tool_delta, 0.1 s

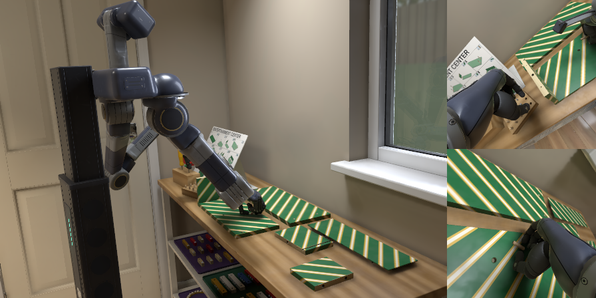R 77 559 1445, 0 100 0, 99 0 -11, 10, tips 17 29 107, 18 64 108, 6 44 74, -10 40 66, -21 39 60. L -154 399 1663, 0 100 0, -95 0 -31, 6, tips 15 -31 125, 15 -62 125, 7 -44 74, -10 -40 66, -21 -39 60. Base. Camera 1330, -1 20 98, 100 6 0

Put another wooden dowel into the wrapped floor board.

R500500501500500500493t500505499i500495500m500500500r500500500l500500501 L500500500t500500500i500500500m500500499r500500500l500500500 B500500500
